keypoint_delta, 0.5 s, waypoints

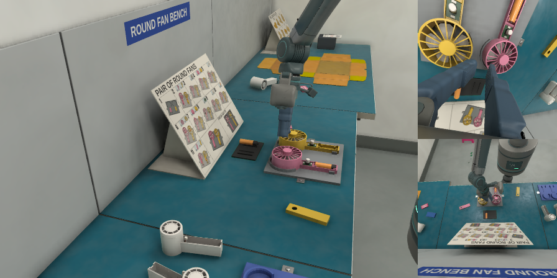R 214 506 999, -11 95 -29, -32 -30 -90, 22. Base. Camera 594, -1 46 89, 100 3 0

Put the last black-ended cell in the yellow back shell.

R415523576500501502500502502 B500500500
